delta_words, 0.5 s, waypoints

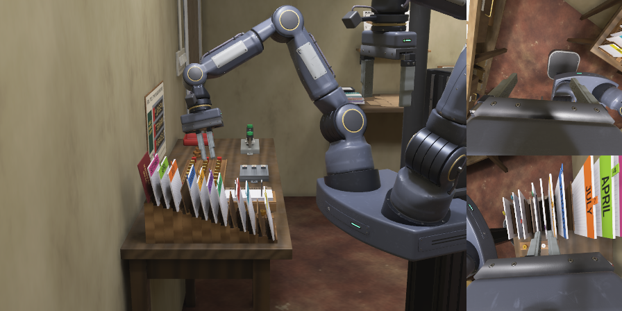R -74 407 1569, 17 91 -37, -98 20 5, 13. L 289 176 1115, 0 100 0, -37 0 93, 110. Base. Camera 619, 0 25 97, 100 1 0

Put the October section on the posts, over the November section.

R right 7 down 49 near 25 tipaway 1 ccw 2 tipleft 1 L right 0 B500500500
